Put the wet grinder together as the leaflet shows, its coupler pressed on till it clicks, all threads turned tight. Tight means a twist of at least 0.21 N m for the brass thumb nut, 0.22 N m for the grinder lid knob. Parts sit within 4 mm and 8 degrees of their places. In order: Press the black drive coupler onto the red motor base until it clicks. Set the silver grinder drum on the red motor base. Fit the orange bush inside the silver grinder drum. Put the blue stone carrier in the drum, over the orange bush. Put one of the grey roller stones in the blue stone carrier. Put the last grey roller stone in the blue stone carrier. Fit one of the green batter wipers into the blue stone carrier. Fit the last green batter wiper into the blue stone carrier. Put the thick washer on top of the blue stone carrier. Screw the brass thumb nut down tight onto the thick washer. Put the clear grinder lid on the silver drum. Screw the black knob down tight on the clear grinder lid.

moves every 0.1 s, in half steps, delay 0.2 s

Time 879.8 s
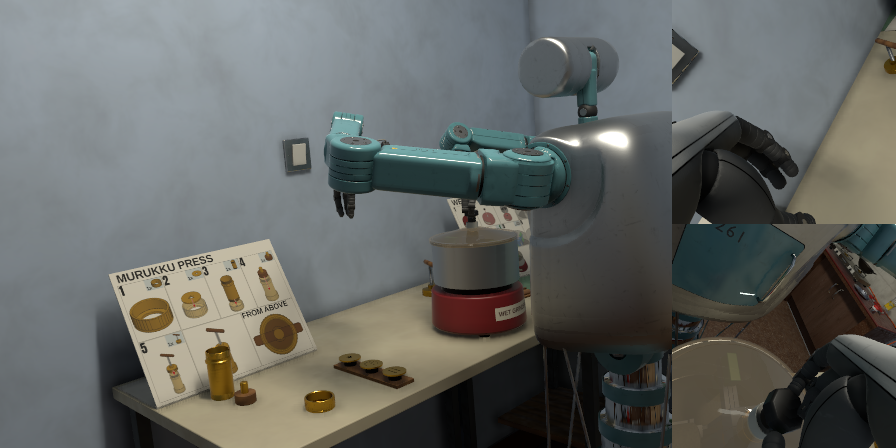C508 R577566669500600499504499400020t516522607i517571608m506543574e640533702 L502552654500600499528499404035t515478625i524428625m506429626e507520560

Rt499496500i500495500
Rt500499500i500498499
R500502503501510498500t501502499i501496498m500500498
R500502506501550498500t501507498i501494497m500500497e544494520
R500502506500592500500m500500497
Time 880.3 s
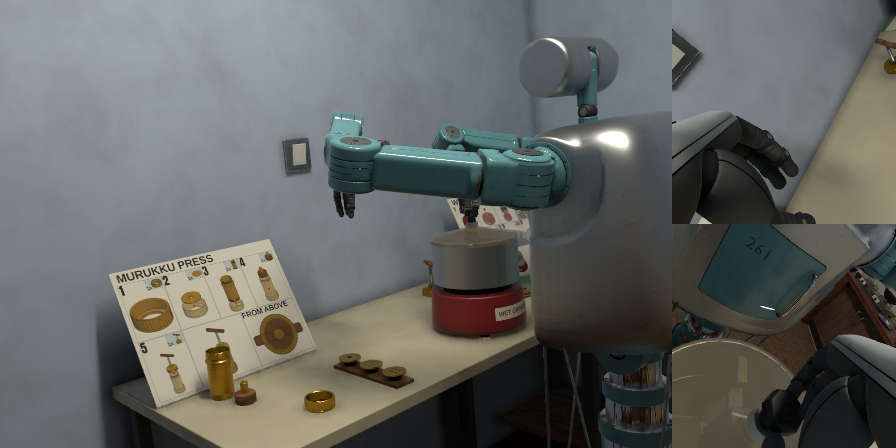C508 R577566668500600499507499400020t516521607i517568608m506543574e639533702 L502552654500600499528499404035t515478625i524428625m506429626e507520560

R503500505500614500500t500506499i501492498m500500497
R503500505500618500500m500500497e598476524
R503500503500614500500t501505499m500500497
R504502501499608502500m500500497
R504502501499602502500m500500497
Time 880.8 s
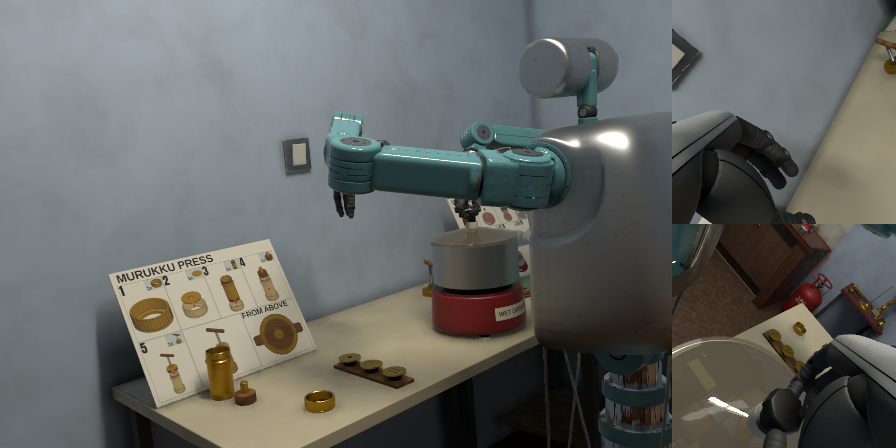C508 R577566670501600501425501434017t516524607i517568608m506543569e660528708 L502552654500600499528499404035t515478625i524428625m506429626e507520560

R504502498499600502500
R504502498500602500500t501505498m500500497e488478495
R504502498500606500500
R503502497500612500500
R502502494502616501500m500501499
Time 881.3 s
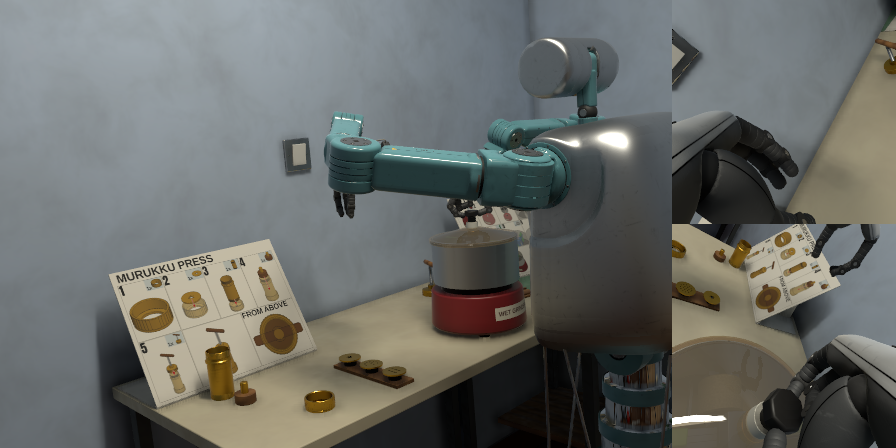C508 R578566670501600499402501518017t516524607i517568608m506543564e662521708 L503552654500600499528499404035t515478625i524428625m506429626e507520560

R502502494502618501500e397456460
R500502494500618500500e396442446 Le500496500
R500502494503602500500t501503499i501495498e412432439
R498502496503564500500t500501500i500499500e449446455
R498502499503512500500t500499500i500501500m500499500
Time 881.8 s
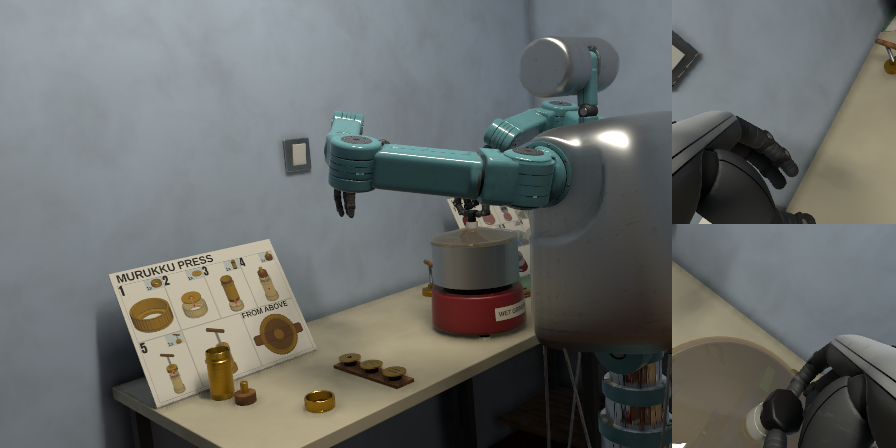C508 R579566669500600499462501592017t515524606i517568608m506544563e640508698 L503552654500600499528499404035t515478625i524428625m506429626e507519560

R497502500500448500500t501498500i500501500
R496502502498404499500t501497500i500501500e582514543
R497502503500386500500t500497500i500502500
R499500502500384500500t498494500i499506499m500500503
R499500502499386502500t498494500m500500506e590540531
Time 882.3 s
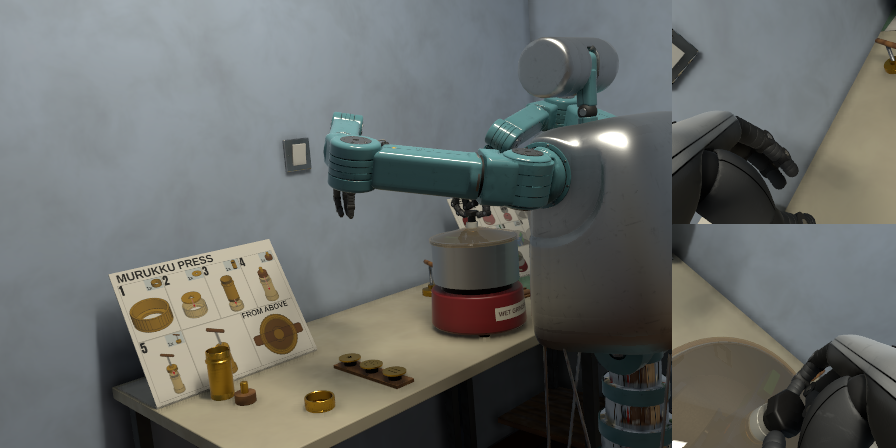C508 R578566669501600500425501566021t516521607i517571608m506543563e651508702 L502552654500600499528499404035t515478625i524428625m506429626e507519560

R496498502499392502500t500498500m500500506
R496498502499398502500t502500500i500501500m500500506
R497498500499402502500m500500505
R497500500499404502500m500500504
R496500499500404503500e471564506
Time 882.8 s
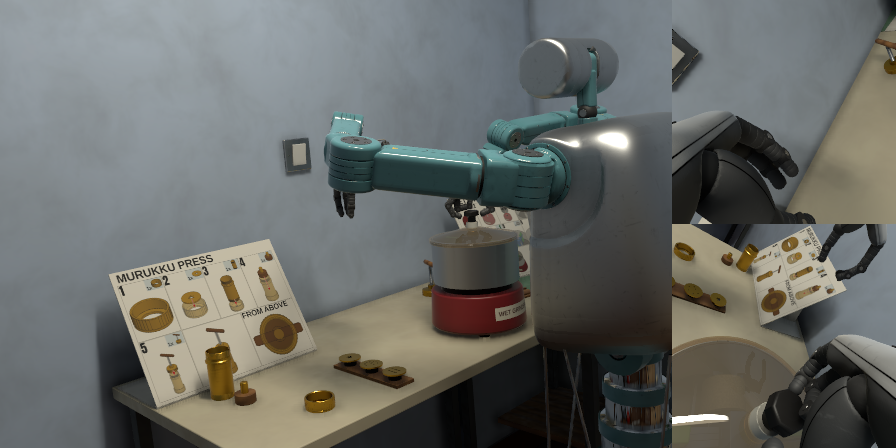C508 R578566670501600500402501478027t516517607i516576607m506543572e666518707 L502552654500600499528499404035t515478625i524428625m506429626e507519560

R496500499500400503500
R498502499500392500500
R498502496500384500500t500505500i500496500
R497500495500382500500i500495500
R498500496500396500500
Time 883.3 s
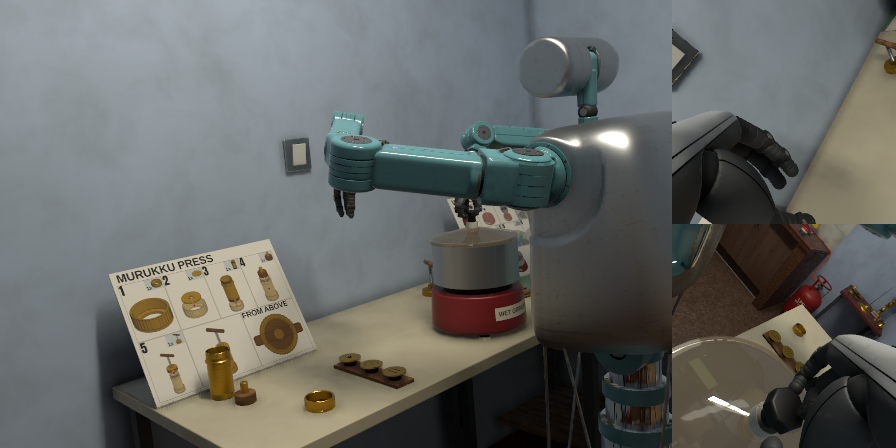C508 R577566669500600499458500409026t516518607i516575607m506543574e652531707 L503552654500600499528499404035t515478625i524428625m506429626e507519560

R500500497502436501500t501503499i501495500
Ri500495500
Rt500501500
Rt499498500i500499500
R502500501501502498500t500501499i501497498m500500498
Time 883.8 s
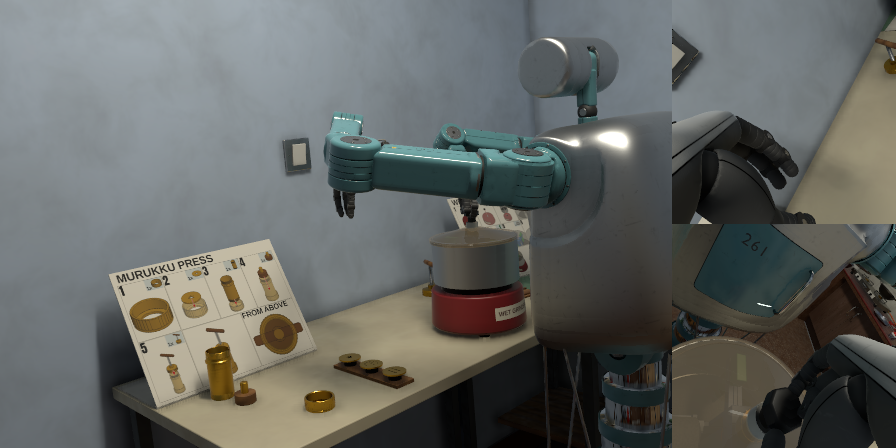C508 R577566669499600499506499400019t517523606i517569608m506543574e640532702 L503552654500600499528499404035t515478625i524428625m506429626e507519560

R502502501501530498500t500505498i501494497m500500497e529492512
R502502504500570500500t500506498i501492497m500500497
R503500505500598500500t501508499i501491498m500500497
R502500504500608500500m500500497e590484525
R503500503500608500500m500500497
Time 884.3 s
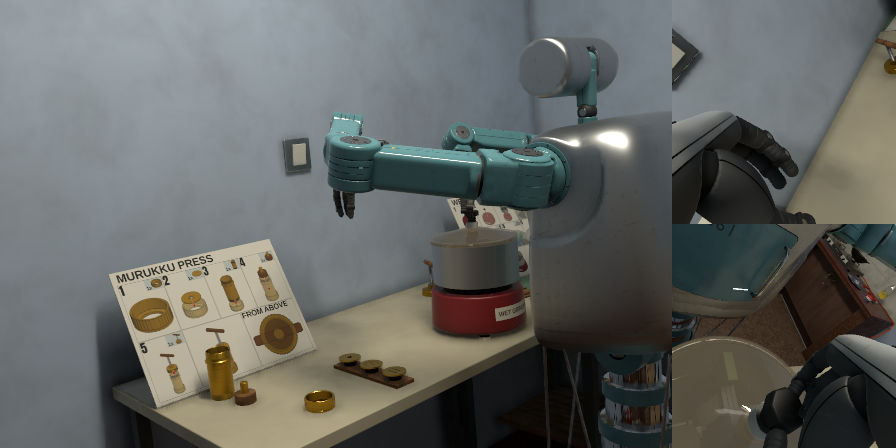C508 R577566669500600500466500406017t516524606i517568607m506543570e650531706 L502552654500600499528499404035t515478625i524428625m506429626e507519560

R503500503499608502500t502507498m500500497
R504502501499604502500m500500497e556458503
R504502501499600502500
R504502498499600502500m500500497
R504502498499602502500
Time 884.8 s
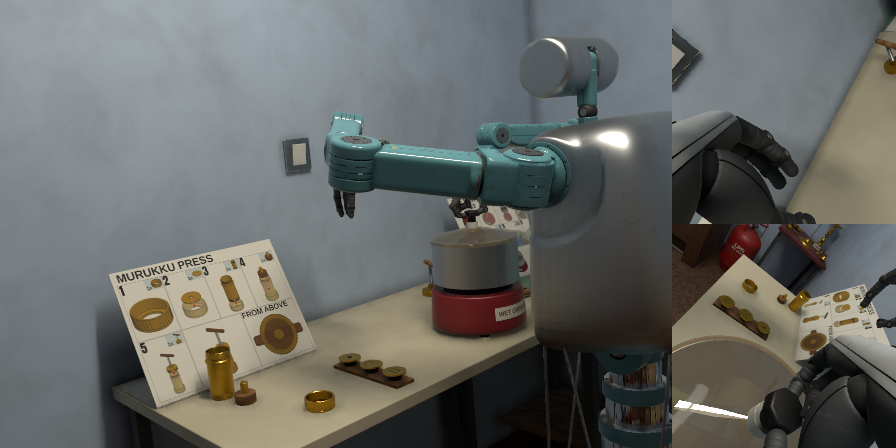C508 R578566670500600500404501471016t516524606i517568608m507543566e665522708 L502552654500600499528499404035t515478625i524428625m506429626e507519560

R503502497500602500500
R503502497500606500500m500501499e432462481
R501502496500608500500
R501500493502608501500e405458463
R500500494503590500500
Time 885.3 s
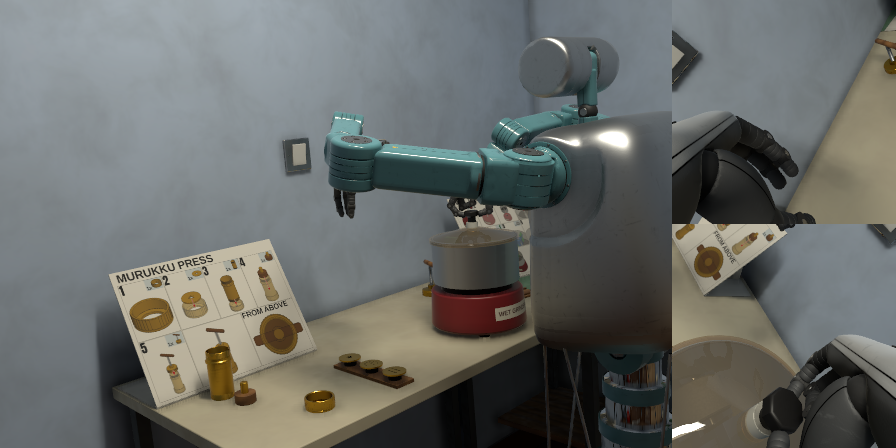C508 R579566670500600499418501558016t513525606i517568608m507544563e654513704 L503552654500600499528499404035t515478625i524428625m506429626e507519560

R498500493503550500500
Rt508505498m500501499
hold
hold
Rt507503499i501494498
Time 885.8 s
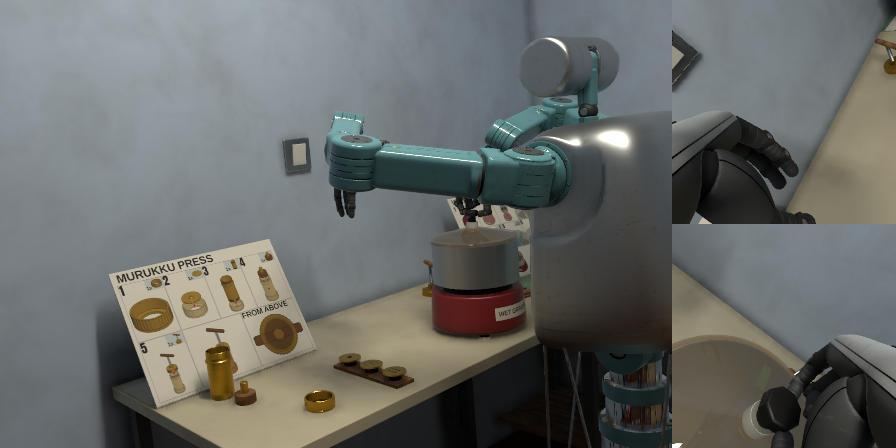C508 R580566670500600500448500585014t511527605i517566607m506545562e644509700 L503552654500600499528499404035t515478625i524428625m506429626e507519560

Rt502501499i500498499
Rt500499500i500501500
Rt500498500
Rt501497500i500501500
Rt501497500i500501500
Rt501495500i499505499m500499502
Rt503490501i499509499m500499505
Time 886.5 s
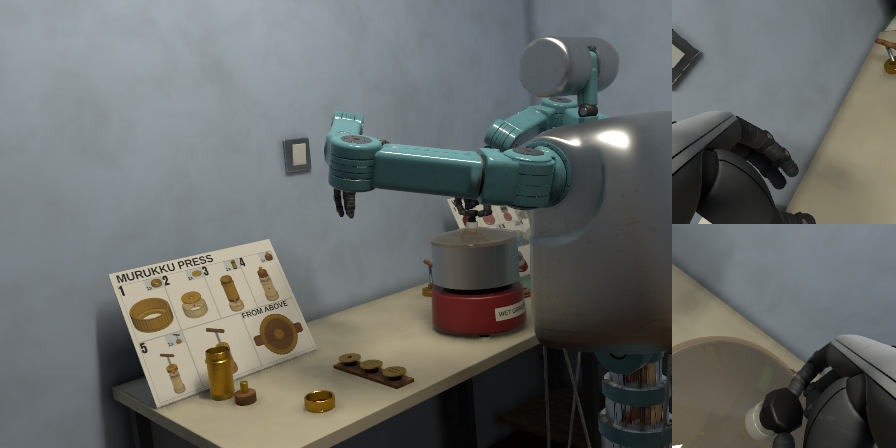C508 R579566669500600500448500585018t509524606i517570608m506545562e643509700 L502552654500600499528499404035t515478625i524428625m506429626e507519560

Rt505491501i499509499m500499506
Rt505496501i500504500m500500506
Ri500500501m500500506
Rm500500505
R500500500497498500500m500500504
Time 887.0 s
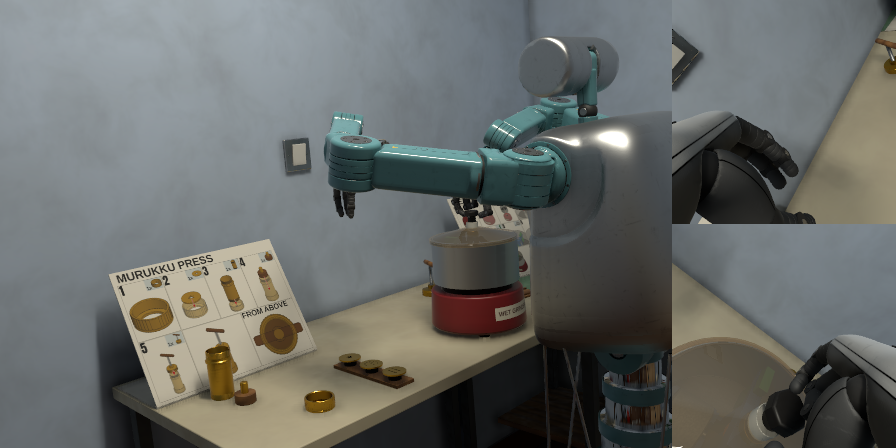C508 R579566669500600500448500585031t515516607i516578607m506544569e643509699 L502552654500600499528499404035t515478625i524428625m506429626e507519560

R497498500492488501500
R496496502486474501500
R497496500483466501500
R499498502480464501500
R499500502480464501500
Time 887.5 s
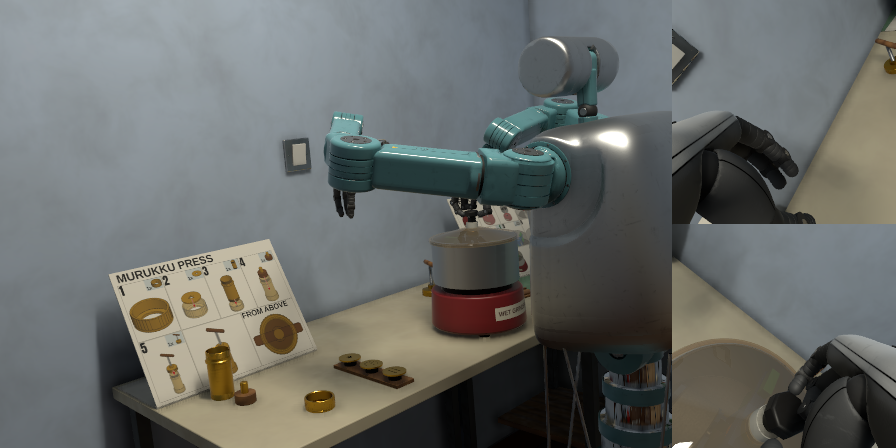C508 R578566669500600493438505578030t515516607i516577608m506544574e649512703 L502552654500600499528499404035t515478625i524428625m506429626e507519560

R499502502480464501500
R500500500480464501500
R500500500480466501500
R499502502480466501500
R497502500480464501500m500499501
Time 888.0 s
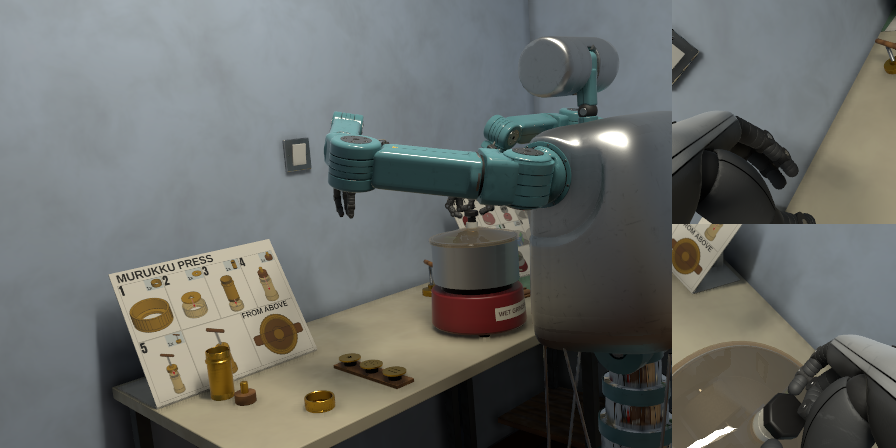C508 R578566669504597477417516553030t515516607i516577608m506544574e660519707 L502552654500600499528499404035t515478625i524428625m506429626e507519560

R498502499480464501500
R500502500480464501500m499500501
R500502500480464501500
R499502502480464501500
R498504499480464501500e492524501
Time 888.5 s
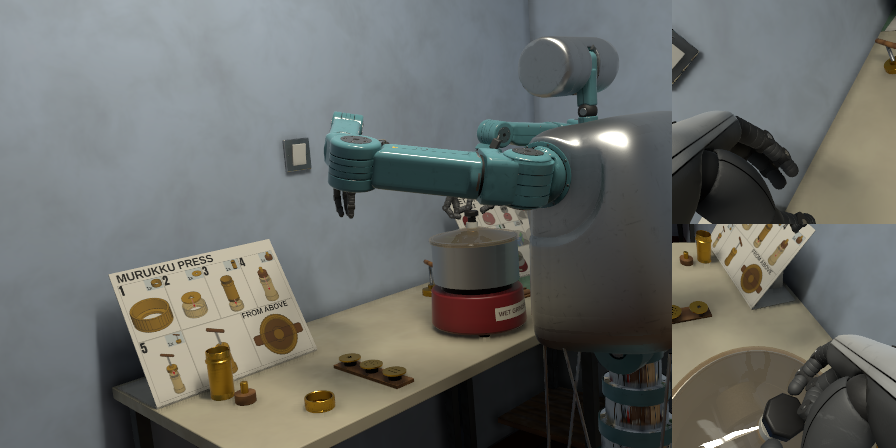C508 R578565668512592462405521521029t515516607i516577608m506543574e663527708 L502552654500600499528499404035t515478625i524428625m506429626e507519560

R498504499480464501500
R498504496480464501500m500501502
R498504496480464499500
R498504496480464499500m501501503
R500504494482464500500
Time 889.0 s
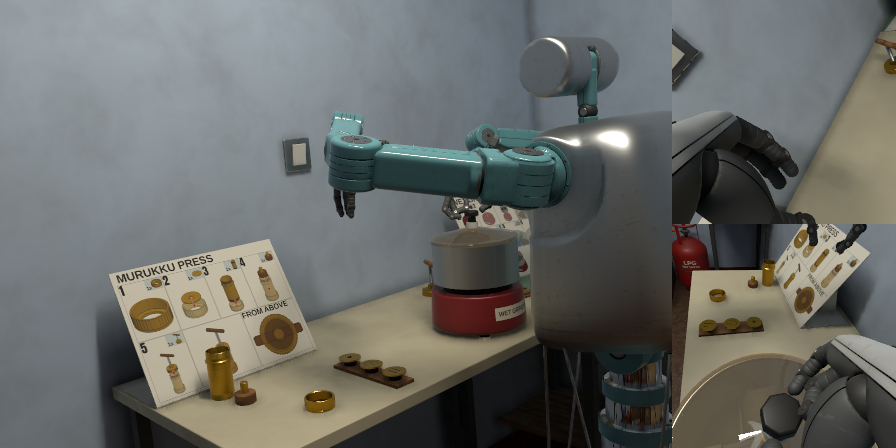C508 R578565668524585453403520487029t515516607i516577608m506543573e659533708 L503552654500600499528499404035t515478625i524428625m506429626e507519560

R500504494482462500500m501501503
R502504494482462500500
R501504493482462500500m500500503
R501504493482462500500
R501502493482462500500
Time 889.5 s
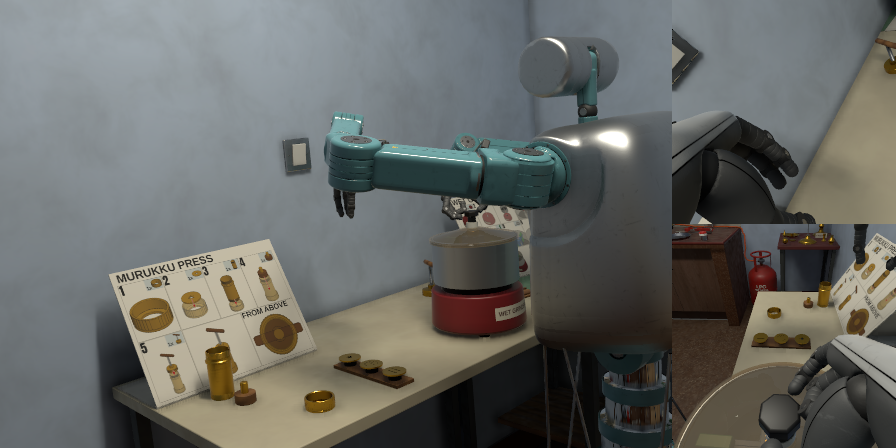C508 R578565668539576449412514454029t515516607i516577608m507544574e649540705 L502552654500600499528499404035t515478625i524428625m506429626e507519560

R501502493482462500500m499501503
R501504496482462500500
R500506497482464500500
R500504497489476498500
Rm500500501
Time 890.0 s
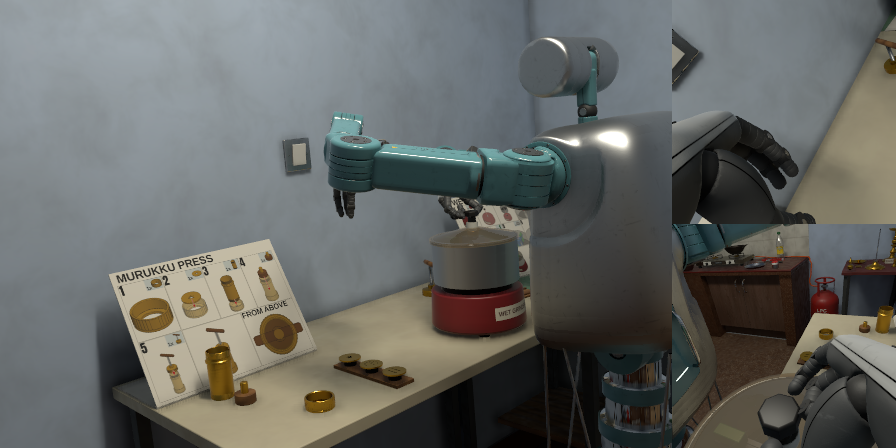C508 R579565668554568451432502427030t515516607i516577608m506544575e635543699 L502552654500600499528499404035t515478625i524428625m506429626e507519560

hold
Rm500499500
Rm500499499
R504500498502498501500t501505500i500495500
R505500497m500500498
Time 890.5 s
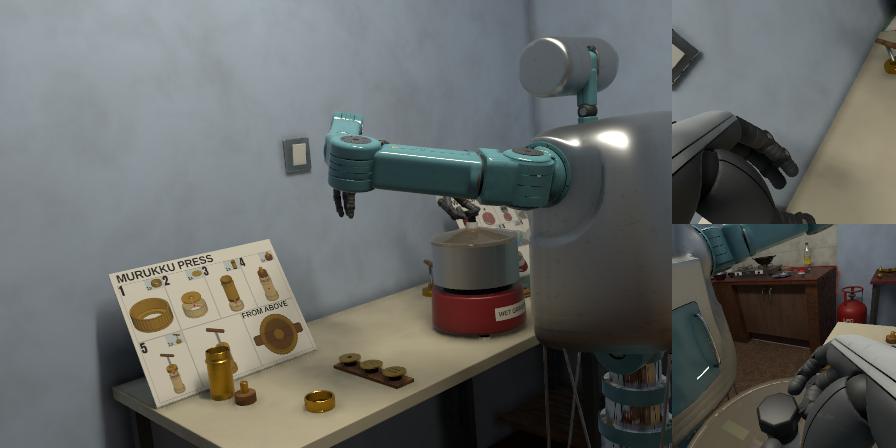C508 R578565668558566453437500422030t515516607i516577608m506544576e632544697 L502552654500600499528499404035t515478625i524428625m506429626e507519560

R507500498503498500500i501495500
Rt501503500i501495500e506492505
R504500498503500500500t500498500i501495500
Ri501495500
Ri500495500
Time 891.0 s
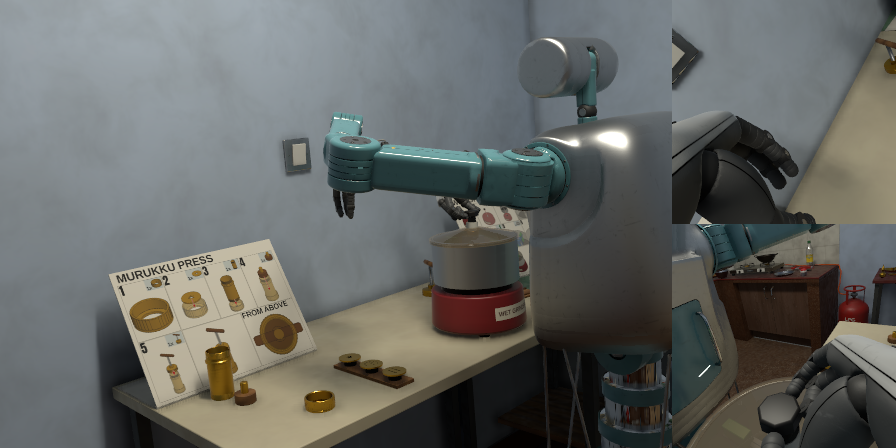C508 R579566668558567454438500422022t516520607i517570608m506545574e633543698 L502552654500600499528499404035t515478625i524428625m506429626e507519560

R506500500i500495500
Rt501509498i501492497m500499499
Rt501519494i503484491m500500497
Rt503527490i505478485
Ri505478486m500500497
R506498500500514500500t503526489i505475485m500500497
